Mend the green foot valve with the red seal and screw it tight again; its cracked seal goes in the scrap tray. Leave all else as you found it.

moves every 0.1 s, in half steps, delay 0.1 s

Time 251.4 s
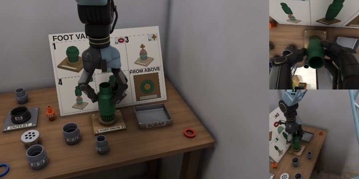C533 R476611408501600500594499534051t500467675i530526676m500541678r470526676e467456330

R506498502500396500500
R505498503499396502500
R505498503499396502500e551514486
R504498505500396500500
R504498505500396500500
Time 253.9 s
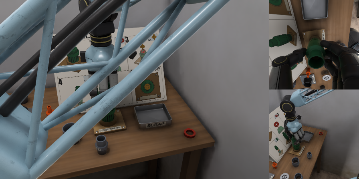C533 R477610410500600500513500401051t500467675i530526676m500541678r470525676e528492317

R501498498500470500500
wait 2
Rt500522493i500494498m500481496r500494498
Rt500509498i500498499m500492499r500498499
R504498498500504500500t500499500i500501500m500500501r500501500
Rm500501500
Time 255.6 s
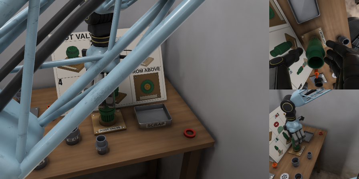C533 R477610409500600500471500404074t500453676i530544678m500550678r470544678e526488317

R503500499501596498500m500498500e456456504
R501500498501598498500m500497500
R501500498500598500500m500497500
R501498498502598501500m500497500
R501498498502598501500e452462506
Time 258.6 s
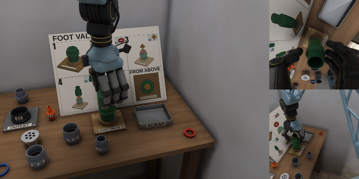C533 R477610409500600500550500413069t500453676i530544678m500545678r470544678e455455333

R503500499500588500500
R500500500500568500500
R500500500498538499500
hold
hold
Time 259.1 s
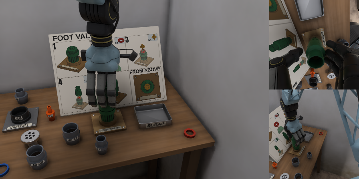C533 R477610410500600500492500400069t500453676i530544678m500545678r470544678e449455335

hold
Rt500504500i500496500m500496500r500496500
Rt500507500i500493500m500493500r500493500
Rt500510500i500490500m500490500r500490500
Rt500512500i500489500m500499500r500489500
R500500500500498500500t500512500i500488500m500501500r500488500
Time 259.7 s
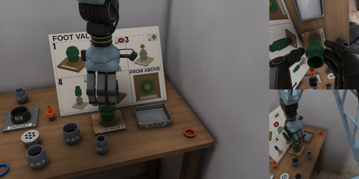C533 R477610409500600500493500400057t500460676i530537678m500541678r470536678e449455336

R499500502502494501500t500501500i500501500m500499500r500500499
R500500500500472500500t500502499i500501499m500494499r500501499
R499500497500444500500t500506498i500500499m500490499r500500499
R498500499501420498500t500511497i500496499m500490499r500496499
R498498499500408500500i500496499
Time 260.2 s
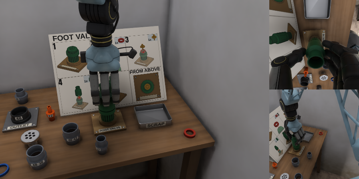C533 R477610409500600500520500402053t500465675i530531677m500541678r470531677e451455335

R498498499500402500500t500512497i500495499m500488498r500495499e538498487
R499498497500400500500t500512497
R501498498502400501500t500512497i500496500m500487498r500496500
R501498498502402501500m500487498
R501498498502402501500i500498500
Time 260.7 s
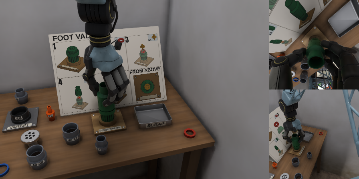C533 R476610409500600500589500454052t500466675i530527677m500541678r470527677e459455332

R501498498500400500500t500513497
R503498499500400500500e542504487
R503498499500402500500
R504498501502402501500
R503500502500400500500
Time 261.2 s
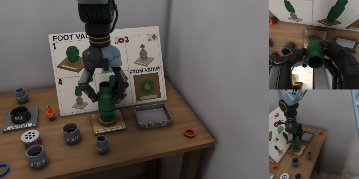C533 R476610408501600500592499540052t500465676i530527677m500540678r470526677e468455329

R503500502500400500500
R503498502500400500500
R503498502499400502500e551514486
R503500502499398502500
R503500502500396500500
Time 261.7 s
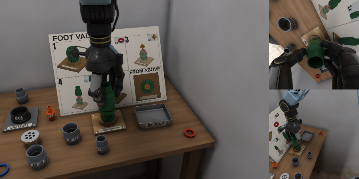C533 R477610408500600500525500597052t500465676i530527677m500540678r470526677e478458326

R502500504500396500500
R502500504500396500500e554522488
R502500504499396502500
R502500504500396500500
R501500506500396500500
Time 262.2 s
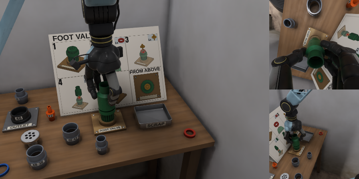C533 R478610408500600500437500577052t500465676i530527677m500540678r470526677e491462322

R499498504500396500500e557532490
R499500504499398502500
R499500504500400500500
R498498503500402500500
R498500503498402499500e554540495
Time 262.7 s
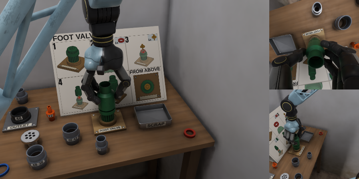C533 R478609409500600501400500496052t500465676i530527677m500540678r470526677e505470319

R498500503498402499500
R498498503500404500500
R497500501500404500500
R497500501500404500500e548546494
R497498501500406500500
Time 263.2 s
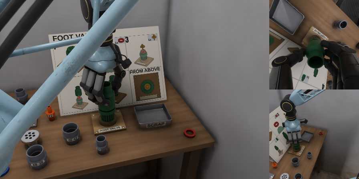C533 R478609409500600500439500421052t500465676i530527677m500541678r470526677e518480318

R498498499500406500500
R498500499500406500500e538546497
R498498499501412498500
R500498500500422500500
R501500498500446500500e522528500
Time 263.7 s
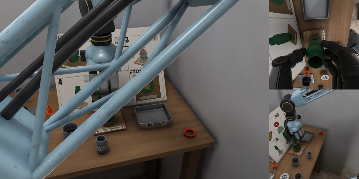C533 R477609410500600500516500401052t500465676i530527677m500541678r470526677e529492317

R501500498500474500500
hold
hold
Rt500512497
Rt500506499i500499500m500494500r500499500
R503498499500504500500t500499500i500501500m500500501r500501500
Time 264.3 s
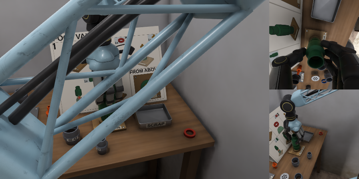C533 R477609409500600500534500406052t500465676i530527677m500541678r470526677e532496317

Rm500501500
Ri500501500r500501500
Rt500500499i500502500m500501499r500501500
R500500500500508500500t500499500i500502500m500502500r500502500
R500502500500530500500t500495500i500506500m500505500r500507500
R501500498500556500500t500491500i500513501m500508500r500516500e480474501
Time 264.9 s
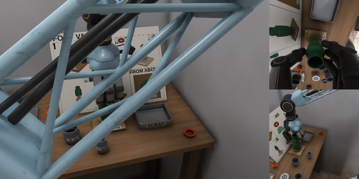C533 R477609409500600500531500405057t500463676i530529677m500543679r470528677e532495317

R501500498500576500500t500490500i500514501m500508500r500515501
R503500499500588500500t500494500m500504499r500510500
R503500499500594500500m500501499e462456503
R500498500501596498500m500498500r500501500
R501498498501596498500m500498500
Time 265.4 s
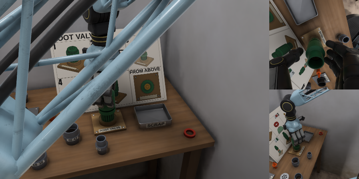C533 R477609409500600500465500406073t500454676i530543678m500550678r470544678e524486317

R501498498500596500500m500497500e457458503
R501500498502598501500m500497500
R502500497502598501500m500497500
R499498497500598500500m500497500e452462506
R499498497500598500500
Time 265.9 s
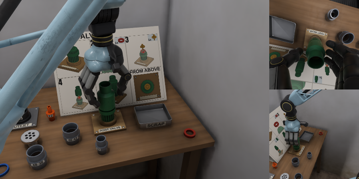C533 R478609409500600500406500467070t500454676i530544678m500547678r470545678e511474319

R501500498500598500500
R499500497500600500500
R498498499500602500500
R498498499502602501500e451472508
R498498499502602501500
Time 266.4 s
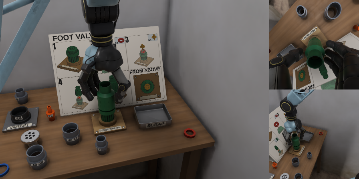C533 R478610408500600500416500554068t500454676i530544678m500545678r470545678e497465321

R499500497500602500500
R498500499500604500500
R496498499500604500500
R497498501500602500500e454486510
R497498501500602500500
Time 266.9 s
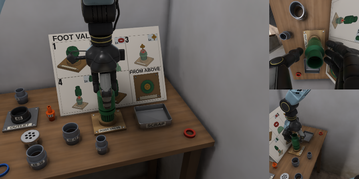C533 R477609408500600500493500600068t500454676i530544678m500545678r470545678e484459324

R497500501500604500500
R497500501500604500500
R499500502500602500500
R499500502500600500500e464492510
R499498502501598498500
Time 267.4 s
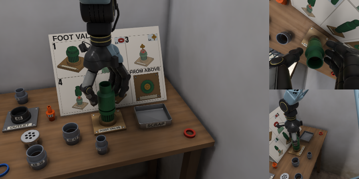C533 R477609408500600500576500565068t500454676i530544678m500545678r470545678e472456327

R499500502500598500500
R499500502500598500500
R501500503500598500500
R501500503500598500500
R502500501500600500500
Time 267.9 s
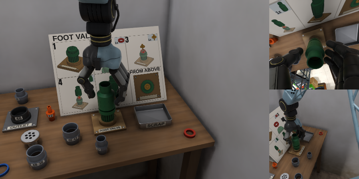C533 R477609409500600500598500481068t500454676i530544678m500545678r470545678e463455330

R502500501500600500500e470496509
R500498500500598500500
R502500501498598499500
R502500501498598499500
R500500500500588500500
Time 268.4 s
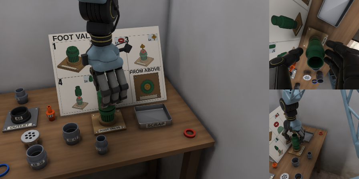C533 R477609409500600500547500412068t500454676i530544678m500545678r470545678e455455333

R501500498500574500500
R501500498500546500500
R502500501500520500500
hold
hold
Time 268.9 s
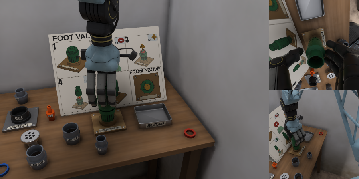C533 R477609410500600500494500400068t500454676i530544678m500545678r470545678e449455335

Rt500501500i500499500m500499500r500499500
R500500500498498499500t500505500i500495500m500495500r500495500
Rt500508500i500492500m500492500r500492500
R498500499500498500500t500511500i500489500m500490500r500490500
Rt500512500i500489500m500501500r500489500
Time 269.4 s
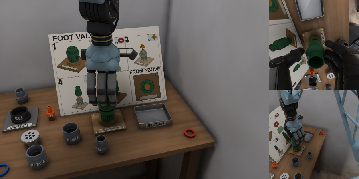C533 R477609409500600500494500400059t500459676i530538678m500541678r470539678e449455335

R500500500500494500500t500512500i500489500m500501500r500489500
R499500502500472500500t500502499i500500499m500497499r500501499e516500494
R498500499500446500500t500505498i500501499m500491499r500501499
R499500497500422500500t500509496i500498498m500487498r500500499
R498500499500406500500t500511496m500489498r500497499
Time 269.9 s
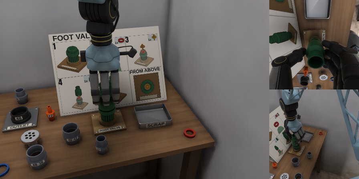C533 R477609409500600500521500402053t500464676i530531677m500541678r470532677e452455334

R498498499500400500500t500513496i500495499m500487498r500495499
R499498497502400501500t500512497
R501498498502402501500
R501498498502402501500m500486498e539500485
R501498498500402500500t500513497
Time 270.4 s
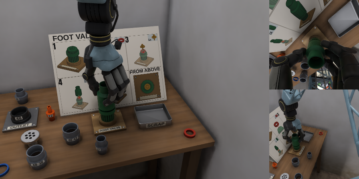C533 R476609409500600500589500454052t500466675i530527677m500541678r470528676e459455332

R503498499502400501500
R503498499502400501500
R503498499502402501500e542504485
R503498499500402500500
R504498501500402500500
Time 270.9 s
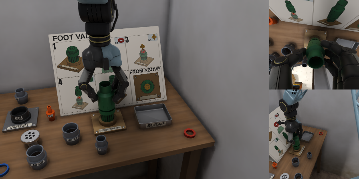C533 R476609408500600500591500541052t500465676i530527677m500541678r470528676e468455328

R503498502500400500500
R503498502500400500500
R503498502500398500500e551514486
R503498502499398502500
R503498502499396502500
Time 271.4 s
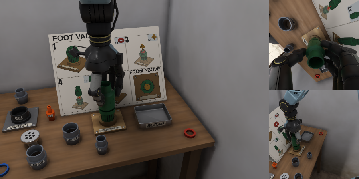C533 R477609408501600500524500597052t500465676i530527677m500540678r470527676e478457325

R502498504500396500500
R502498504500396500500
R502498504499398502500
R501500506499398502500e560528490
R499498504500396500500
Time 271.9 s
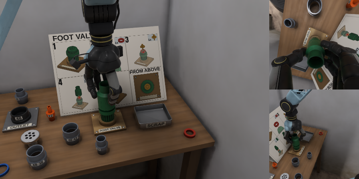C533 R478609408500600500437500577052t500465676i530527677m500540678r470527676e491462322

R499498504500396500500
R499500504500398500500e557534490
R499498504500400500500
R498498503500402500500
R498500503498402499500e555542494
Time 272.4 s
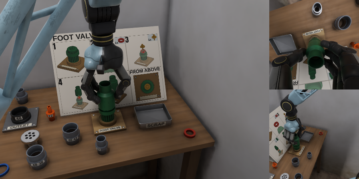C533 R478609409500600501400500496052t500465676i530527677m500541678r470527676e506470319

R498500503498402499500
R497498501500400500500
R497498501500402500500
R497498501500404500500e548546496
R497498501498404499500
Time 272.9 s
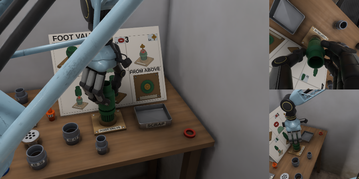C533 R478609409500600500440500420052t500466676i530527677m500541678r470527676e519481317

R498498499500404500500
R498498499500406500500
R498498499500414500500e535544495
R498498499500424500500
R501498498500450500500
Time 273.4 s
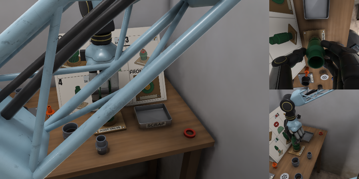C533 R477609410500600500517500402052t500466676i530527677m500541678r470527676e529493317

R501498498501478498500
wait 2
Rt500508498i500499500m500491499
R503498499500502500500t500502500m500498500
Rt500499500i500501500m500501500r500501500
hold
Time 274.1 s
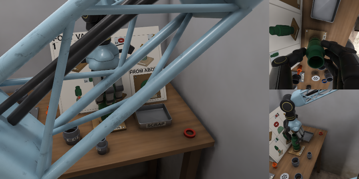C533 R477609409500600500533500406053t500465676i530527677m500541679r470527676e531496316

R501500498500504500500t500500499i500502500m500501500r500502500
R500500500500508500500t500500499i500502500m500501500r500502500
R500500500500530500500t500497500i500504500m500504500r500505500
R502500501500554500500t500492500i500511501m500507500r500511501e484476502
R501500498500576500500t500489500i500514501m500508499r500513501
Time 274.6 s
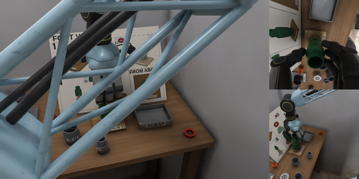C533 R477609410500600500524500403058t500462676i530530677m500543679r470530676e530494316

R503500499502590501500t500492500m500505499
R501500498502594501500t500496500m500501499r500506500e461456500
R501498498500594500500i500503500m500499500r500503501
R503500499500596500500m500498500
R501498498500598500500m500497500e456458504
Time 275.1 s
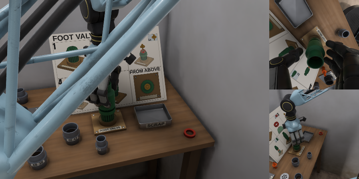C533 R478609409500600500450500414073t500453676i530543678m500550678r470544678e522484317

R499498497500598500500m500497500
R501500498500598500500m500497500
R501500498500598500500m500497500
R499498497502598501500e452464506
R499498497502598501500
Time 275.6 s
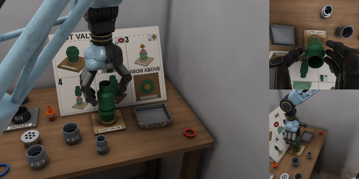C533 R478609409500600500401500485069t500453676i530544678m500546678r470544678e509472319

R499500497500598500500
R498500499500600500500
R498498499500602500500
R499498497500604500500e450474510
R498498499500604500500
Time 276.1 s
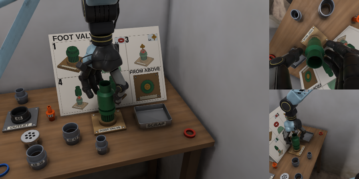C533 R478609408500600500427500568068t500453676i530544678m500545678r470544678e495464321

R498500499500602500500
R498498499500602500500
R497500498500602500500
R497500501500602500500e457486510
R497500501500604500500
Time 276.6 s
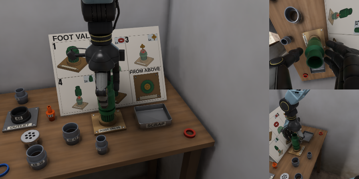C533 R477609408500600500511500599068t500453676i530544678m500545678r470544678e482458325

R499498502500604500500
R499498502501602498500
R499500502501600498500
R499500502500598500500e467494509
R499500502500598500500
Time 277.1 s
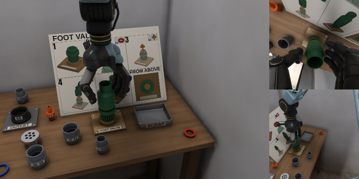C533 R477609409500600500586500550068t500453676i530544678m500545678r470544678e470456328

R499500502500598500500
R499498502500598500500
R501498503500598500500
R502500501500598500500
R501500503500598500500
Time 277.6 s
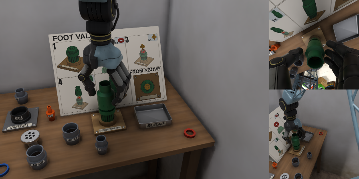C533 R477609409500600500594500465068t500453676i530544678m500545678r470544678e462455330

R502500501500598500500e470498509
R502500501500598500500
R501500498498598499500
R500500500498588499500
R502500501500574500500
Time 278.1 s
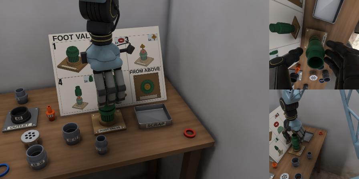C533 R477609409499600500531500405068t500453676i530544678m500545678r470544678e453454333

R503500499500548500500
hold
hold
hold
Rt500503500i500497500m500497500r500497500
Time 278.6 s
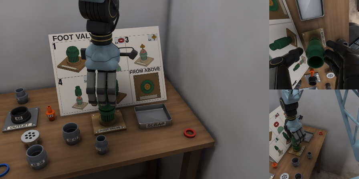C533 R477609409500600500495500400068t500453676i530544678m500545678r470544678e450454334

Rt500506500i500494500m500494500r500493500
Rt500509500i500491500m500491500r500490500
Rt500511500i500489500m500489500r500489500
R500500500500498500500t500512500i500489500m500501500r500489500
R501500503501494498500t500511500i500490500r500494500
R499500502501472498500t500499500i500495500r500494500e515500496
